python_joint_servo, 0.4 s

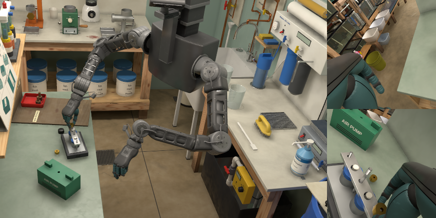R joints -7 62 -22 118 33 -48 31, 438 -313 107, -1 0 -100, 98 22 -1, 10, tips 14 28 124, 15 62 125, 7 45 62, -10 43 55. L joints 30 38 -43 110 18 -82 56, 553 201 187, 0 0 -100, -98 -18 -1, 16, tips 15 -25 124, 15 -69 126, 7 -43 74, -10 -40 66. Torso joints 630. Base. Camera 1422 1078 1342, -66 -52 -54, -68 73 12
right.servo_j([-0.123, 1.085, -0.379, 2.066, 0.581, -0.831, 0.547])
right.gripper.move(0.010)
right.move_thumb(0.014, 0.028, 0.124)
right.move_index(0.015, 0.062, 0.125)
right.move_middle(0.007, 0.045, 0.062)
right.move_ring(-0.010, 0.043, 0.055)
left.servo_j([0.519, 0.672, -0.748, 1.912, 0.311, -1.429, 0.969])
left.gripper.move(0.016)
left.move_thumb(0.015, -0.025, 0.124)
left.move_index(0.015, -0.069, 0.126)
left.move_middle(0.007, -0.043, 0.074)
left.move_ring(-0.010, -0.040, 0.066)
torso.move(0.630)
base.move(0.000, 0.000, 0.000)

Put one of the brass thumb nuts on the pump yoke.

right.servo_j([-0.102, 0.656, -0.329, 2.092, -0.030, -1.473, 1.189])
right.gripper.move(0.000)
right.move_thumb(0.015, 0.042, 0.120)
right.move_index(0.017, 0.050, 0.121)
right.move_ring(-0.010, 0.042, 0.056)
left.servo_j([0.520, 0.669, -0.749, 1.910, 0.309, -1.428, 0.970])
left.gripper.move(0.015)
left.move_middle(0.006, -0.043, 0.074)
